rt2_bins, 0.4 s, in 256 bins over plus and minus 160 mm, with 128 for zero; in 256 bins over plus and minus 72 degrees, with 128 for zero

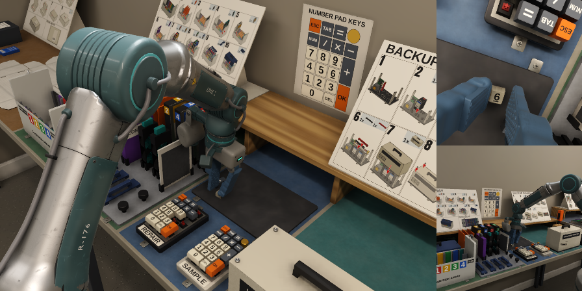R 563 276 38, -2 12 -99, -15 98 12, 21. Base. Camera 72 -344 699, 52 64 -57, 78 -63 0

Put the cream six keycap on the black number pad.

0 128 127 118 128 127 128 194 128 128 128
